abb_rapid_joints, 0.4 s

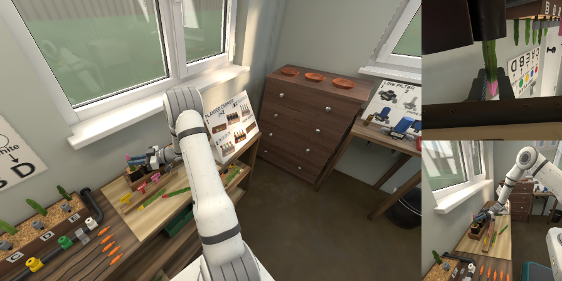R joints 15 46 111 100 81 23, 643 70 161, 46 88 -9, -89 47 0, 16. Torso joints 408. Camera -7 100 730, 63 -45 -64, -59 -81 0
MoveAbsJ [14.9,46.4,110.5,100.0,80.5,22.7], vmax, fine, tool0;
g_MoveTo 16.4;
Set_torso [407.8];

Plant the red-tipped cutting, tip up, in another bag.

MoveAbsJ [19.3,41.2,113.7,90.6,74.3,24.9], vmax, fine, tool0;
g_MoveTo 24.4;
